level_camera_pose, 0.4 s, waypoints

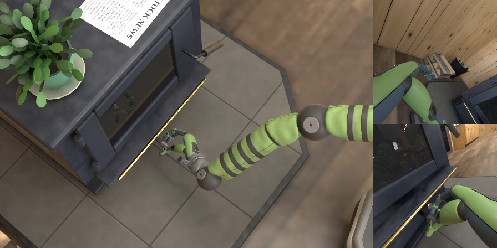R -166 1786 653, -76 62 22, 28 0 96, 32, tips 15 13 147, 23 64 144, 6 57 144. L 82 1555 105, -50 34 79, 81 -12 57, 118, tips 15 27 141, 23 -110 144, 6 -110 144. Camera 1996, -5 92 38, 100 5 0
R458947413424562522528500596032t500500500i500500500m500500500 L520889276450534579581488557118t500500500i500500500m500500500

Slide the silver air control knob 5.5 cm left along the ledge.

R452947406424562522528500596013t502537498i497475490m500486494 L520889276449534579581488557118
